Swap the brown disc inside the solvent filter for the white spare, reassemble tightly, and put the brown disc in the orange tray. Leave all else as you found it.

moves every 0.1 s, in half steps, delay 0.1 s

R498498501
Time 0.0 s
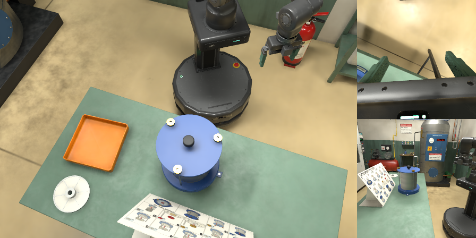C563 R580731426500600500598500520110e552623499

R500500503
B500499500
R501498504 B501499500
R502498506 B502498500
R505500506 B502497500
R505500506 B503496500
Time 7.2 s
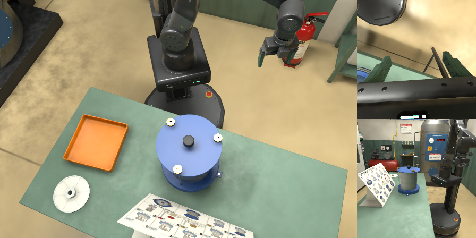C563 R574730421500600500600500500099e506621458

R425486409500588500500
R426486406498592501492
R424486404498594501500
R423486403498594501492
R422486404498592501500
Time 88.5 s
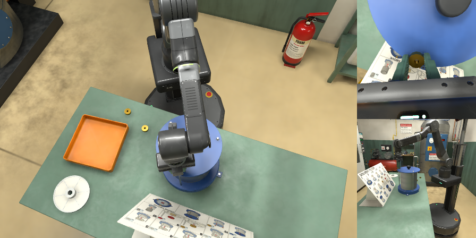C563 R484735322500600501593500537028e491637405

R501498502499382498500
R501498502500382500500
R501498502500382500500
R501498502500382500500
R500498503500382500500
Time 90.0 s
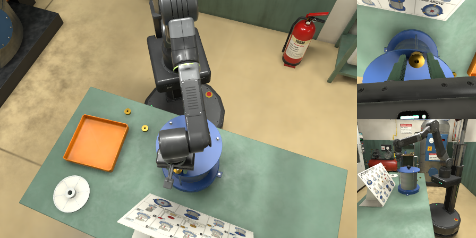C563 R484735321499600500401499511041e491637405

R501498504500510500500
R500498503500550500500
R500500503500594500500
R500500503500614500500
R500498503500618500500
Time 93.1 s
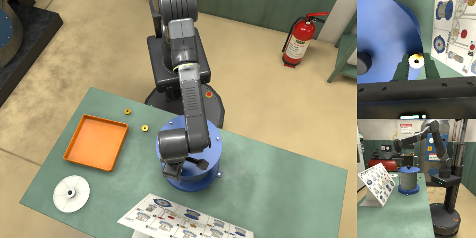C563 R484735322500600500484500401027e491637405

R501498502500382500500
R501498502500382500500
R501498502500382500500
R501498502500382500500
R501498502500382500500
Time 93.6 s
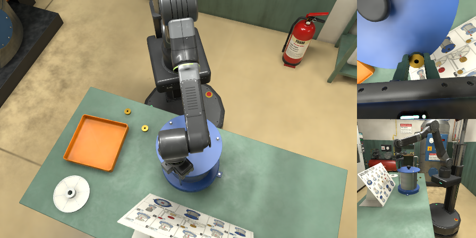C563 R484735322500600500581500442027e491637405

R501498502499382498500
R501498502500382500500
R501498502500382500500
R501498502500382500500
R501498502500380500500
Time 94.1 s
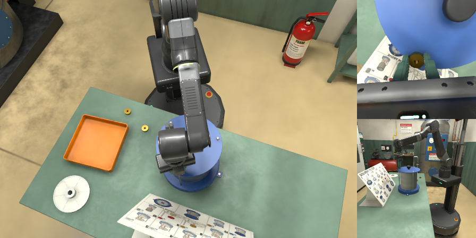C563 R484735322500600500588500547027e491637406

R501498502502380499500
R501498502500382500500
R501498502500382500500
R501498502502382499500
R501498502500382500500
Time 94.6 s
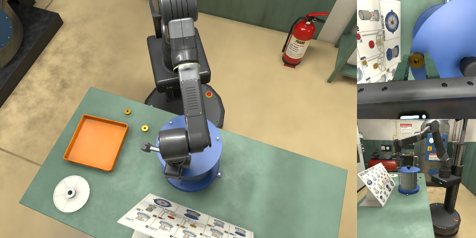C563 R484735322500600500497500600027e491637405

R501498502500382500500
R501498502502382499500
R501498502502382499500
R501498502500382500500
R501498502500390500515
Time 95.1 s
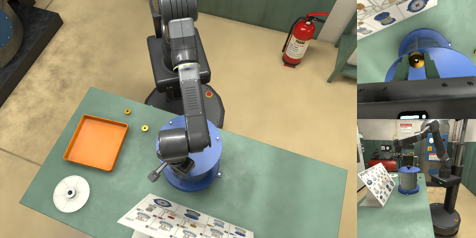C563 R484735322500600500409500542027e491637406

R501498502500430500514
R501498502500474500500
hold
hold
hold
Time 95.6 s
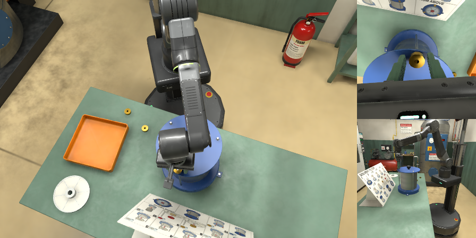C563 R484735322500600500401500511041e491637406

R500500503500510500500
R500498503500550500500
R500498503500594500500
R500498503500614500500
R500500503500618500500
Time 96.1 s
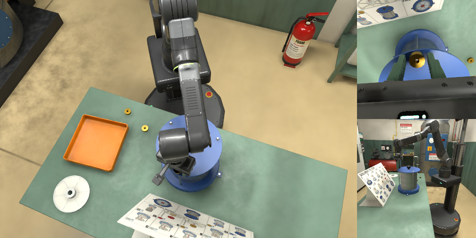C563 R484735322500600500423500564041e491637406

R498500501500618500500
R500498503500618500500
R501498502500618500500
R501498502498618501500
R501498502500618500500
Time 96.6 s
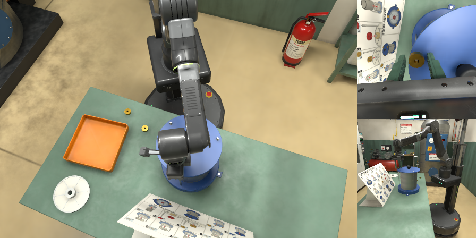C563 R484735322500600500524500597041e491637406

R500498503500618500500
R498498501500618500500
R500500503500618500500
R500500503500618500500
R501498502500618500500
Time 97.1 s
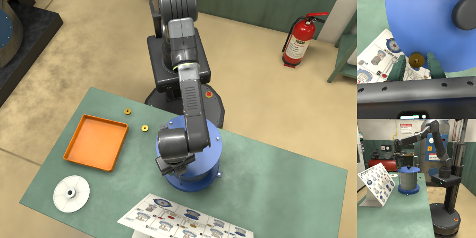C563 R484735322500600500598500522041e491637406

R501498502500618500500
R500498503500618500500
R500498503500618500500
R500498503500618500500
R501498502500620500500
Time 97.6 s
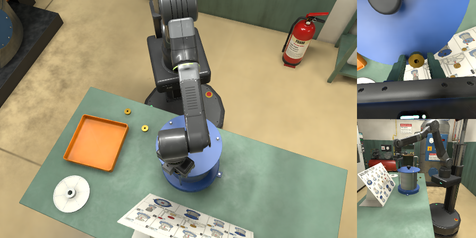C563 R484735322500600500563500422041e491637406

R501498502500620500500
R500500503500618500500
R500500503498618501475
R500498503498618501500
R501498502500610500500
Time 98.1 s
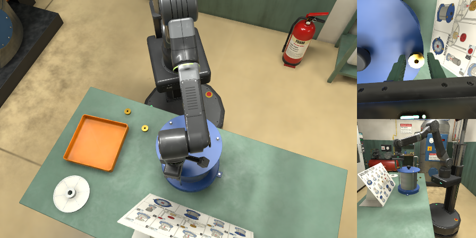C563 R484735322500600500457500410041e491637406

R500498500500568500500
R498498501500524500500
hold
hold
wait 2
R500498503500450500500
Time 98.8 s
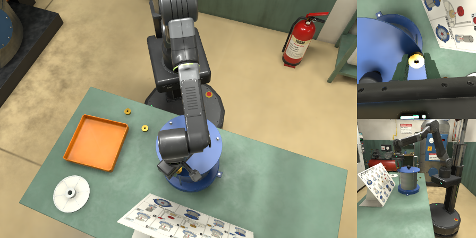C563 R484735322500600500432500427028e491637405

R500498503500402500500
R500498503500384500500
R500498503500382500500
R500498503500382500500
R500498500500382500500
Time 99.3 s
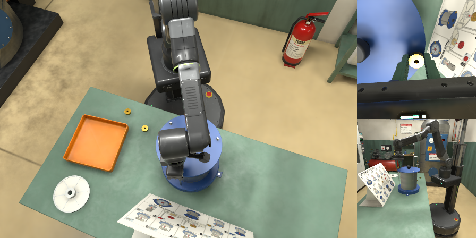C563 R484735322500600500517500401028e491637406

R500498500500382500500
R500498500500380500500
R500498500500380500500
R500498500502382499500
R500498500500382500500
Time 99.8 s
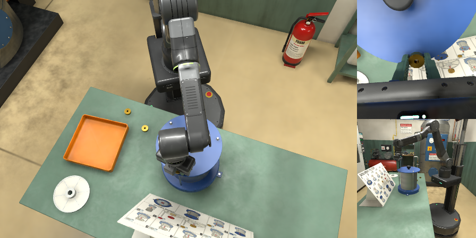C563 R484735322500600500596500472028e491637405

R500498500499382498500
R500498500499382498500
R501498502500382500500
R501498502500382500500
R501498502499382498500
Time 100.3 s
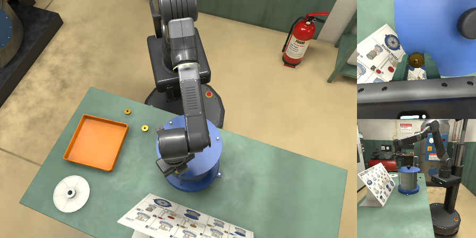C563 R484735322500600500568500573028e491637406

R501498502499382498500
R501498502500382500500
R501498502500382500500
R501498502500380500500
R501498502500380500500
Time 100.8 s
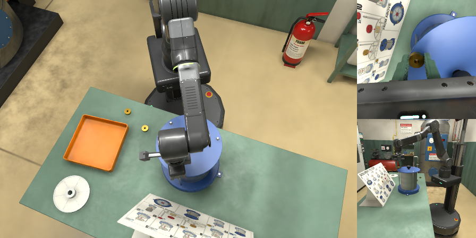C563 R484735322500600500465500594028e491637406

R501498502500382500500
R501498502500382500500
R501498502500390500515
R501498502500432500513
R501498502500476500500
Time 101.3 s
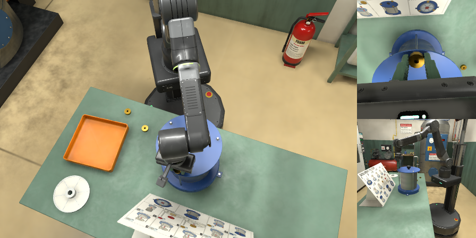C563 R484735322500600500401500516028e491637406

hold
R500498503500500500500
hold
R500500503500508500500
R500500503500550500500
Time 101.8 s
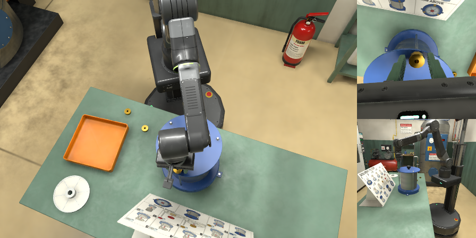C563 R484735322500600500401500512041e491637406

R501498502500594500500
R500498503500614500500
R500498503500618500500
R500498503500618500500
R501498502500618500500
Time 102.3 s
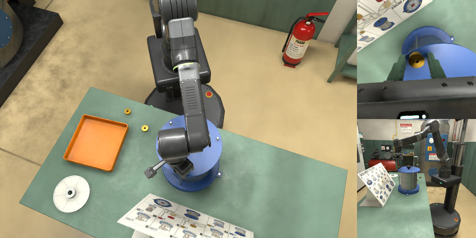C563 R484735322500600500449500586041e491637406

R501500502500618500500
R501500502500618500500
R500498503501618502500
R500498503501618502500
R500498500500618500500
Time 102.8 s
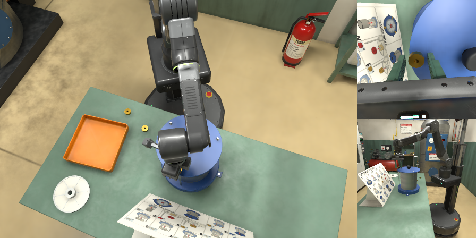C563 R484735322500600500554500584041e491637406

R500498500500618500500
R500498503500618500500
R500498503498618501500
R500498503498618501500
R501500502500618500500
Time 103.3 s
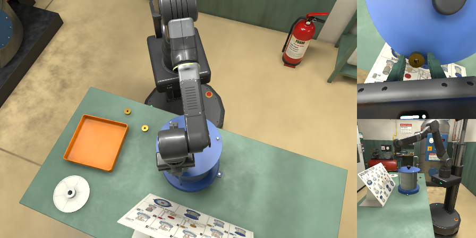C563 R484735322500600500599500488041e491637406

R501500502500618500500
R500498503500618500500
R500498503500618500500
R500498503500618500500
R501498502498618501500
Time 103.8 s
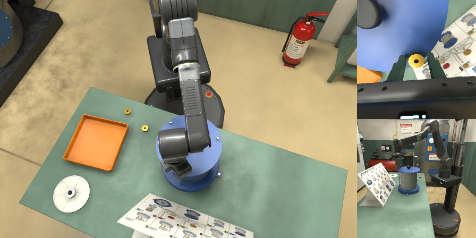C563 R484735322500600500534500406041e491637405

R500498503498620501475
R500498503500618500500
R498500501500610500500
R501500502498570501500
R501498502
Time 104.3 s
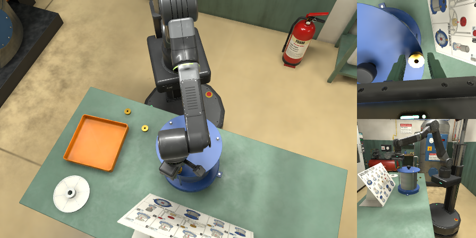C563 R484735322500600501435500424031e491637405

hold
hold
hold
hold
R501496502499450498500
R501496502499402498500
